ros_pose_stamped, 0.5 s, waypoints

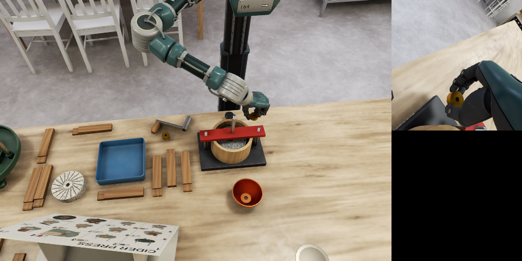R 460 -27 111, 5 7 -100, -41 91 4, 22, tips 16 28 124, 23 63 125, 6 66 125, -10 43 56, -22 41 51. Base. Camera 1123 -265 903, -61 2 -79, 7 100 -3
pose: {position: {x: 0.4597, y: -0.0268, z: 0.1114}, orientation: {x: -0.209, y: 0.977, z: 0.027, w: 0.034}}
gripper: {position: 0.0219}
thumb: {thumb_x: 0.0164, thumb_y: 0.0279, thumb_z: 0.1243}
index: {index_x: 0.0233, index_y: 0.0634, index_z: 0.1245}
middle: {middle_x: 0.0057, middle_y: 0.0662, middle_z: 0.1249}
ring: {ring_x: -0.0104, ring_y: 0.0428, ring_z: 0.0558}
little: {little_x: -0.0218, little_y: 0.0415, little_z: 0.0511}
base: {forward: 0.0000, left: 0.0000, turn_left: 0.000}

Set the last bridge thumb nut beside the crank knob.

pose: {position: {x: 0.4375, y: -0.0268, z: 0.0925}, orientation: {x: 0.085, y: 0.995, z: 0.013, w: 0.045}}
gripper: {position: 0.0065}
thumb: {thumb_x: 0.0181, thumb_y: 0.0453, thumb_z: 0.1192}
index: {index_x: 0.0220, index_y: 0.0549, index_z: 0.1217}
middle: {middle_x: 0.0056, middle_y: 0.0565, middle_z: 0.1212}
ring: {ring_x: -0.0106, ring_y: 0.0431, ring_z: 0.0556}
little: {little_x: -0.0214, little_y: 0.0415, little_z: 0.0511}
base: {forward: -0.0001, left: 0.0001, turn_left: 0.000}
